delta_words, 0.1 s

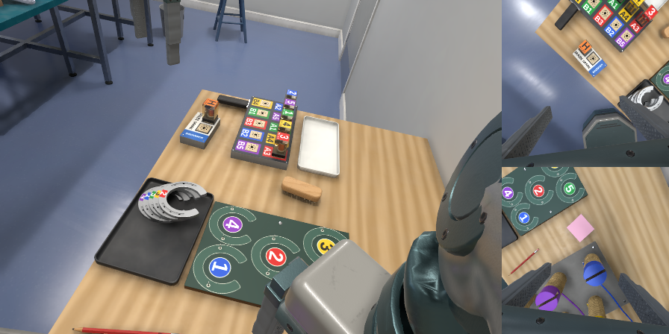R 96 305 35, 0 100 0, 64 0 -77, 128. L -164 297 652, 0 100 0, 64 0 -76, 128. Camera 1355, 9 69 72, 99 -13 0

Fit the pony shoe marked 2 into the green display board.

R right 0 L right 0 close 8
